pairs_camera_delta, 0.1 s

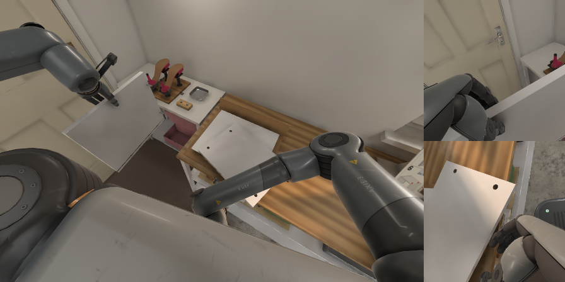R 36 177 616, -21 -53 82, 59 60 54, 43, tips 17 17 123, 26 76 125, 6 77 125, -15 77 121. L -363 -144 542, 12 34 93, 88 40 -26, 12, tips 17 -32 123, 25 -61 124, 6 -60 126, -14 -60 120. Base. Head 18 57. Camera 1475, 0 -55 -84

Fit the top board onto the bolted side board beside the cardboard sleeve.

R: position x=-5 y=-2 z=+3 rotation rx=+0.8 ry=-1.1 rz=+9.4 thumb thumb_x=+0 thumb_y=+0 thumb_z=+0 index index_x=+0 index_y=+0 index_z=+0 middle middle_x=+0 middle_y=+1 middle_z=+0 ring ring_x=+0 ring_y=+0 ring_z=+0 | L: position x=+0 y=-1 z=-4 rotation rx=+0.0 ry=+0.1 rz=-0.1 grip=-12 thumb thumb_x=+6 thumb_y=-34 thumb_z=-16 index index_x=-1 index_y=+17 index_z=-6 middle middle_x=+0 middle_y=+13 middle_z=-6 ring ring_x=-1 ring_y=+2 ring_z=-1 | base forward=+0 left=+0 turn_left=+0.0 | head pan=-0.1 tilt=+0.0
